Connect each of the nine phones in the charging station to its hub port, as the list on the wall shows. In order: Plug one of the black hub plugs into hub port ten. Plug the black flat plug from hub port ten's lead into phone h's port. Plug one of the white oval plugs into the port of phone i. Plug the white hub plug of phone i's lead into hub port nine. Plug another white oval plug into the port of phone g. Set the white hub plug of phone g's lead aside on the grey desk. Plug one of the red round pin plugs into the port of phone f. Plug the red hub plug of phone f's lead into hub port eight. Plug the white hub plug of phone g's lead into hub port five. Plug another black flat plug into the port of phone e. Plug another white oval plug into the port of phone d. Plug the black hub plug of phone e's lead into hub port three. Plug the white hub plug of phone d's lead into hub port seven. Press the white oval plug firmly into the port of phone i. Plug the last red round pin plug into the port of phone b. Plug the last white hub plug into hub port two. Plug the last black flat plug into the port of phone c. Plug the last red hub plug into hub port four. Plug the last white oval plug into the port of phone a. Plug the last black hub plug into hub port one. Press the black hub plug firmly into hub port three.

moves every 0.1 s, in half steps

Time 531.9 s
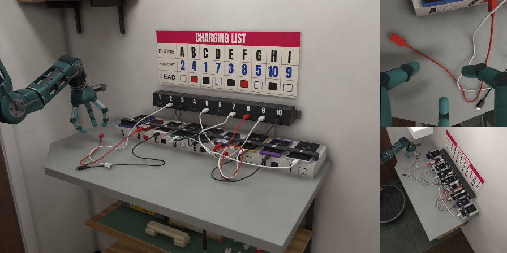C519 R408603555523597495524489404072t500448653i535520649m465520648e370563484

R482480542554500530500t500512494i490494488m510494489
R481480544555502533500t500512490i490494493m509495494
R482478540550502531500t500511487i491495498m509495498
R483480534543502526500t500511489i495497499m505497499
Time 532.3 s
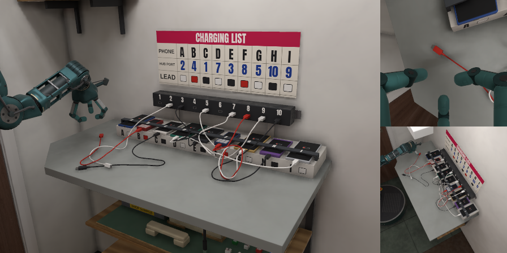C519 R403598566499593536520536409040t500465641i522513637m478513637e370565477

R487486525533504519500t500509493i495497499m505497499
R492490518522504514500t500507497i495497500m504498500
R493494510512502507500t500506499i496498500
Rt500505500
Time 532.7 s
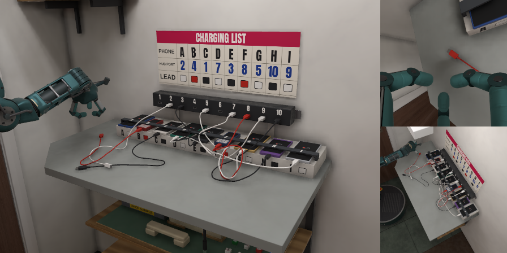C519 R401596569492587549514550414028t500473637i518510637m482510636e368566474

Rt500505500
Rt500502499i499499499m501499499
R500502500t500502500i499500500m501500500
R501510498t500501499i498499499m502499499e502510501
R500526500t500505498i494496496m507496496e502526501
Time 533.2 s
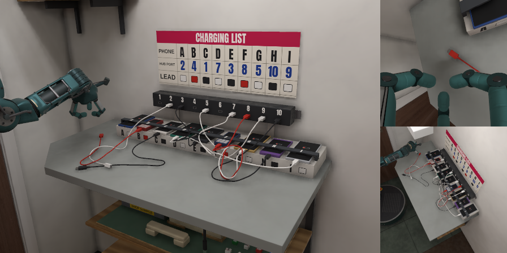C519 R401597569492587550514550415023t500478636i516509636m483510636e368566474

R500542500t500501500i499500500m501500500e500538500
R500550500t500503499i497498498m503498498e500542500
R500550500t500500501i504502502m496502502e500542500
R500544500t500500501i503502502e500542500
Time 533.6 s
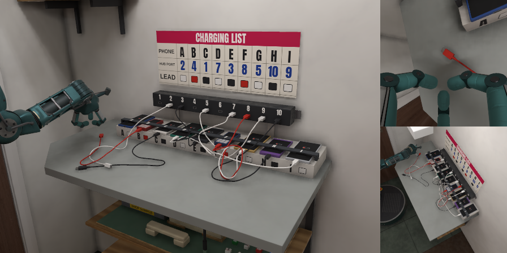C519 R401607569492587549514550415017t500481635i513508634m486508634e368575474

R500530500m497502502e502542501
R500512500e501526503
hold
hold
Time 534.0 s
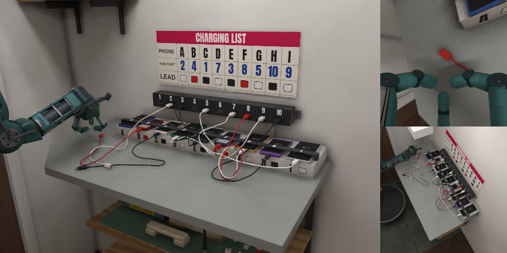C519 R401610570492587550514550415022t500481636i516509636m484510636e368581474

hold
hold
R506506511t500498500i502501500m498501500
R510510526
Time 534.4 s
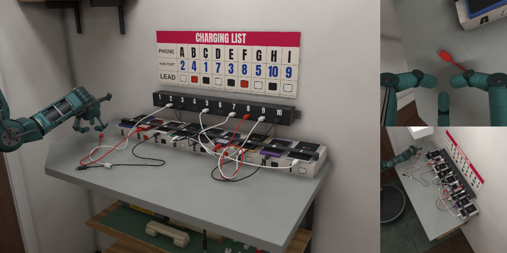C519 R402611571492587549514550415023t500480636i517510637m483510636e369580475

R514516539i502501500
R516522542
R515528540
R513532534
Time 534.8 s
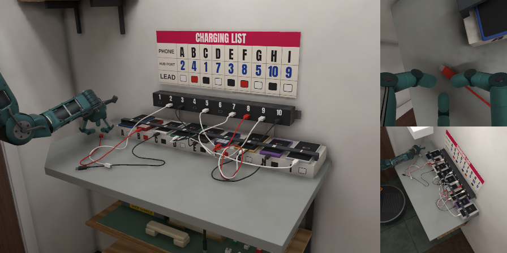C519 R405617580492587549514550414026t500479636i518511637m482511636e373578482

R510532522
R506530511
R502524505
R499518502t500503500i497499500m502499500
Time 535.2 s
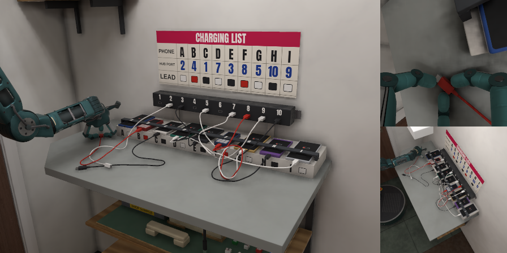C519 R406623582492587549514550415026t500479636i518511637m482511636e375577485

Rt500505500i496497500m504498500
Rt500505500
R500506500t500504500i496497500m504498500
Rt500503500i498499500m502499500
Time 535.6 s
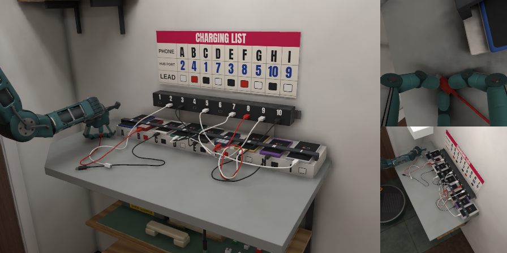C519 R406623582492587550514550415018t500484636i515509637m484509636e375577485

Rt500503500i500500499m499500500
Rt500504500i500500499
Rt500504500
Rt500504500
Rt500504500
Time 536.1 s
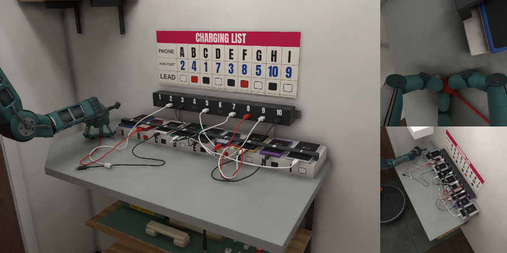C519 R406623582492587549514550415014t500490636i515509636m484509636e375577485

R500504500500500500500t500504500
Rt500504500
Rt500500499i498499499m502499499
Rt500501498i495497497m505497497
hold
Rt500502499i495497497
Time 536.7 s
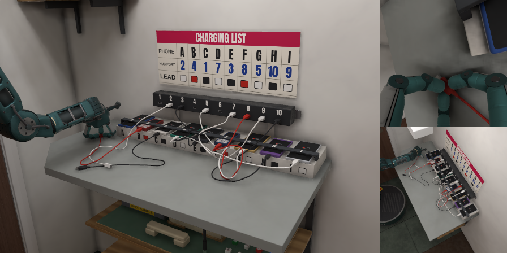C519 R406623583492587550514550415011t500494634i515508636m484509636e375577485

Rt500502499i494497497m506497497
Rt500502499i493496496m507496496
Rt500502499
Rt500502499i492495495m508495495
R500500500t500502499m509495495
Rt500502499i491495494m509495494
Rt500502499i490494493m510494494
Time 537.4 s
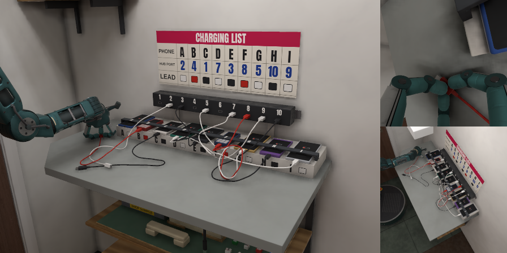C519 R406623583492587549514550414008t500498632i515508636m484509636e375577485

Rm511494493
Rt500501499i489493492m511493492
Rt500501499m512493492
R500502500t500501499i488493491m512493491
R499506497t500501499
R500508496
hold
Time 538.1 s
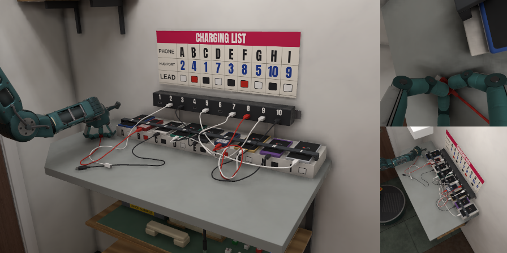C519 R406623582492586550514550415007t500499631i515508636m484509636e375577485

hold
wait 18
R499502497t500503498i484491487m516491488
R500494496500500500500t500504497i483490486m517490486
R502476496503502499500
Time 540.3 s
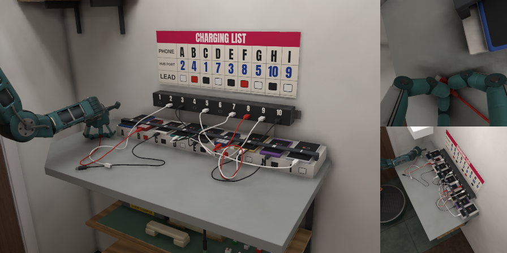C519 R406622582492587549514550414008t500502629i515508636m484509636e375577485

R505456493505504498500m518490486
R515440485508506497500t500500501
R529428478508510497500t500500501
R546424470510514498500i482490486
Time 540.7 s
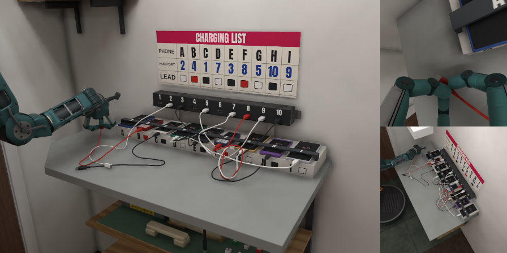C519 R410610579496584554511554416009t500503629i515508636m484509636e374578481

R557428464511516500500t500500499
R568438460511518500500
R573444458509518500500
R578450458509518500500
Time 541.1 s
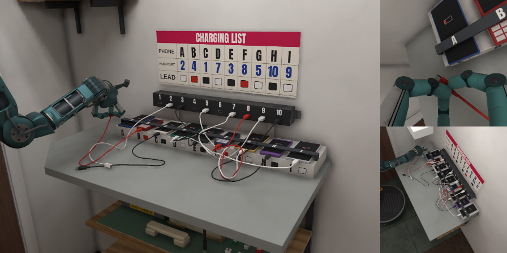C519 R424596571504580560500560420009t500503628i514508636m484509636e376579478

R580454461509518500500t500500501
R584460463509520500500
R589464467507520499500
R592470470506518501500
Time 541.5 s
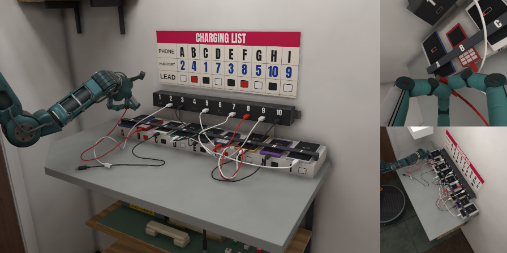C519 R443586563513576564489565425009t500503629i514508636m484509636e382577478

R595476474506518501500
R596482476506518501500
R599486478504518500500
R598490480504518502500
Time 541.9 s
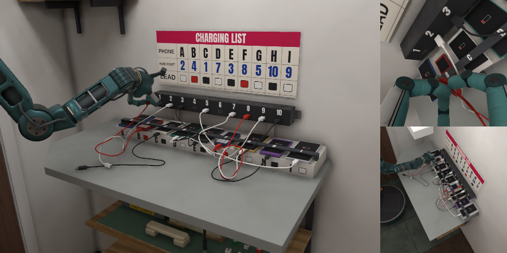C519 R464582557521573565479569430009t500503629i514508636m484509636e392573479

R599496484504518502500
R599506489504520500500
R597516492505522498500
R584522502503522497500
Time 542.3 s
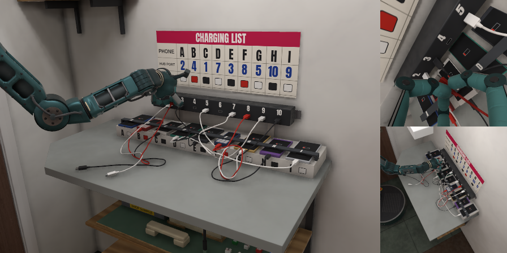C519 R486583555529571564469571437009t500503629i514508636m484509636e404567481

R568522508499520497500
R550520511497516497500
R535516511499512497500
R518518508498508499500
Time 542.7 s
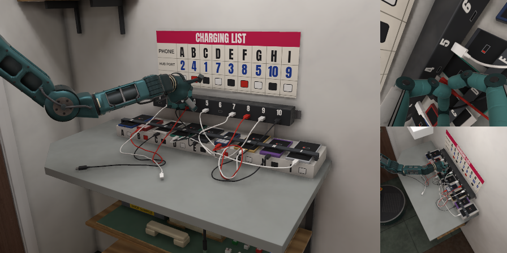C519 R498587556538570560462571441009t500503629i514508636m484509636e409562484

R507522505
R501524503
R498522499
R498514499
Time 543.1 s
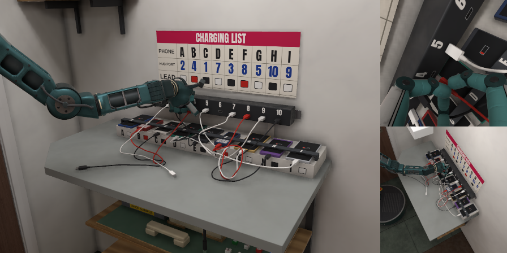C519 R499592557538571559461571441009t500503629i514508636m484509636e410561485

R498506499t500502499i481489485m520489485
hold
Rt500502499
Ri480489485m521488485
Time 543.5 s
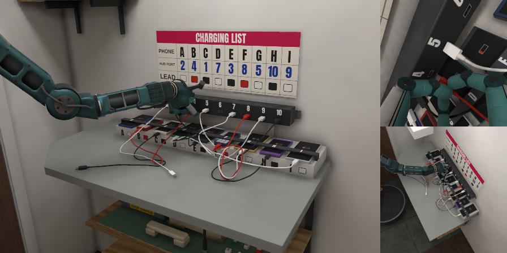C519 R499593557539571559461571441010t500505628i514508637m484509637e410561485

R501498503497500501500t500501500i480489484m521488484
R501494507494502504500
R502494510493502506500t500501500i480488483
R503494508493502506500t500501500m522487483
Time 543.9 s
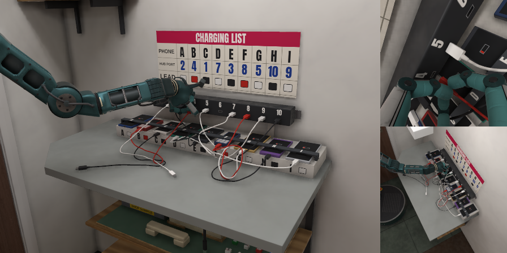C519 R499592558537574556459568439010t500506628i514508638m484509638e411560486

R502498505t500501500
R504498506t500501500i479488483
R503498503
R501496503
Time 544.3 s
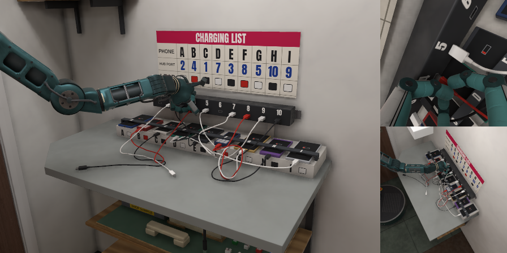C519 R500592559537575555458566438011t500507628i514508638m484509639e412558487

R499500502
R499504502
R501502503
R503500503
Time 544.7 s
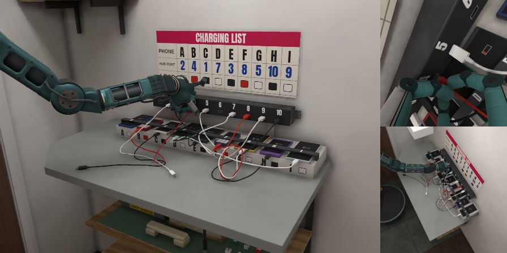C519 R500592559537575555458566438011t500507628i513508638m484509639e412558488

R504500506
hold
R502496505511500494500
R502492505521500487500
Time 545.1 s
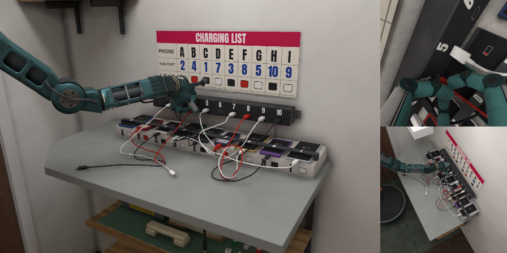C519 R500592560538573557459568439011t500507628i513508638m484509639e412558487

R502490505527500483500
R502490505525500483500
R503494503516500489500
hold
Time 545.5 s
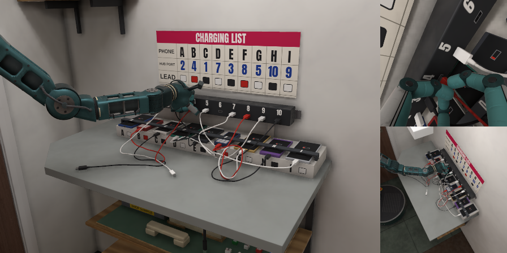C519 R500590560544559567466580451011t500507628i513508638m484509639e409561485

R504496506503500499500t500501500i479488482m523487481
hold
hold
hold
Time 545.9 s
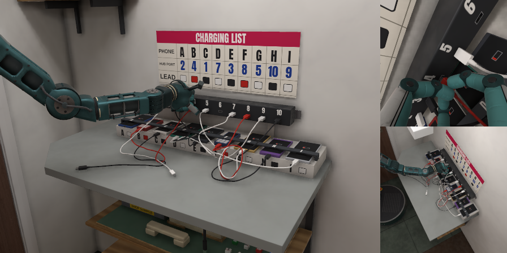C519 R500590560544559568467581452011t500508628i513508638m484509639e410561485

R503498508t500501500i478487481m524486480
R504498511t500502499i477487480m525486479
R508496512
R509496515
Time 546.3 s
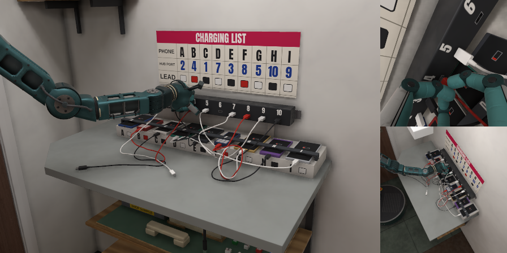C519 R500590560544559568467581452013t500510627i513508638m484509639e410561485

R510496517
R510500517
R509498519
R511498520
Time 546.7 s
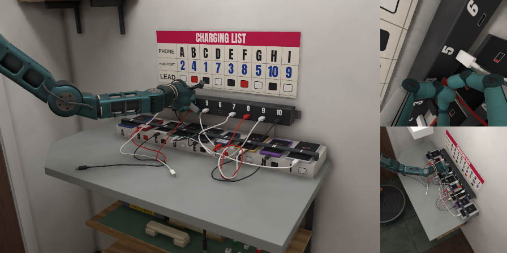C519 R501590561544559568466581452013t500510626i514508638m484509639e411559486

Rt500499501
R506498511
Rt500499502
hold
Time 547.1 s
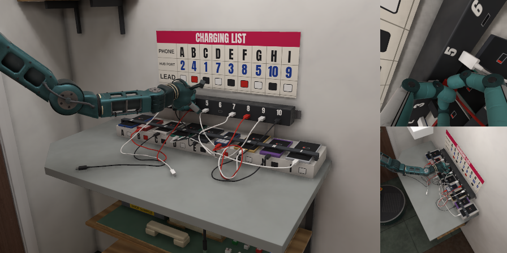C519 R502590562544559568466581452013t500510625i513508638m484509639e412559487

Rt500499502m524486480
R504498506503500497500t500492505i483490485m520489484
R501498503504500495500t500481509i494496494m509495493
R501500503504500495500t500477510i502501498m501500497
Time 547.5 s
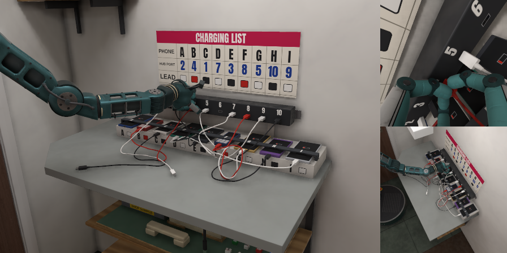C519 R501590562545557569468582453007t500501630i514508638m484509638e411559486

R500500500505500498500t500477508i504502498m499500497
R500496500505500498500t500478509
R500496500t500479508i503502500
R497502497t500488504i501501500
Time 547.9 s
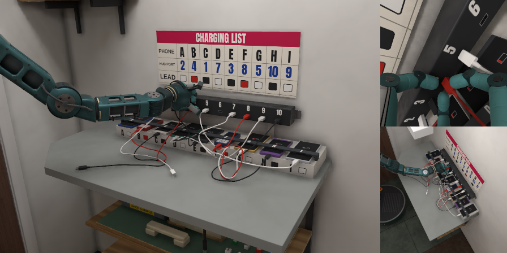C519 R501589561546554570469584456022t500481636i517510636m483510636e410560486

R497502492t500491503
R494502489
R492500488t500498501
Rt500504499
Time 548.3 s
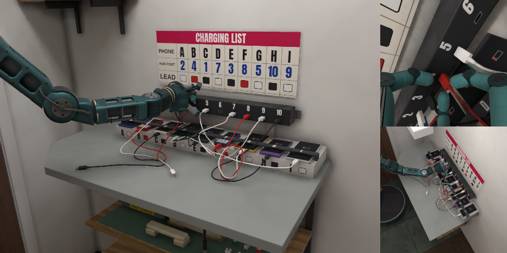C519 R499590559546554570469584455027t500474638i517510636m483510636e408563484

Rt500506499m500500501
R500500500
Rt500503499
R500500500
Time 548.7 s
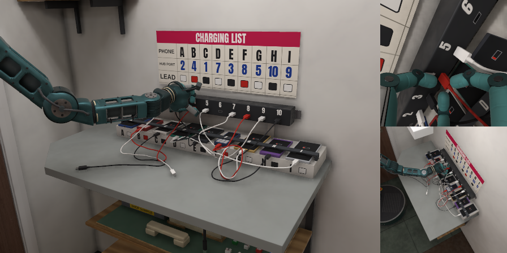C519 R499590559546554570469584455023t500480637i517510636m483510637e408563484

R497492497
R495482491
R492474488
R492468483
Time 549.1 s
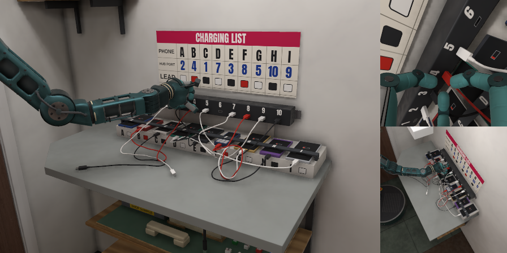C519 R498585557546554570469584455023t500480636i517510636m483510637e406565482

R490474474494498499500
R487486459487494501500
R479496438474492504500
R471504417462494507500
